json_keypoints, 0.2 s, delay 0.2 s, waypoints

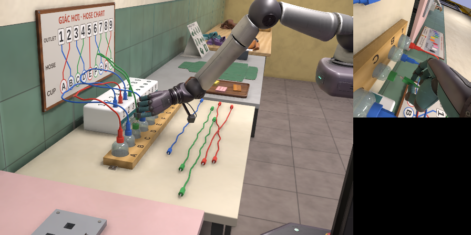R 765 229 118, 94 -2 -34, 2 100 1, 2, tips 19 35 106, 19 58 108, 7 45 63, -11 44 55, -22 42 50. Base. Camera 368 1385 566, 19 -92 -35, -97 -23 6
{"arm": {"points": [651.7, 231.1, 157.9, 764.5, 218.2, 117.5, 765.0, 240.1, 117.7], "thumb": [18.5, 34.5, 105.6], "index": [19.0, 57.7, 107.8], "middle": [6.7, 45.2, 62.6], "ring": [-10.6, 43.6, 55.0], "little": [-22.1, 42.3, 50.4]}, "base": [0.0, 0.0, 0.000]}

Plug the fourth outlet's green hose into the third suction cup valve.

{"arm": {"points": [651.8, 231.1, 158.0, 764.5, 219.2, 117.5, 765.0, 239.2, 117.7], "thumb": [19.3, 42.6, 101.5], "index": [20.4, 48.6, 102.6], "middle": [6.7, 45.2, 62.7], "ring": [-10.1, 43.4, 55.3], "little": [-21.3, 41.4, 50.9]}, "base": [0.2, -0.4, 0.000]}
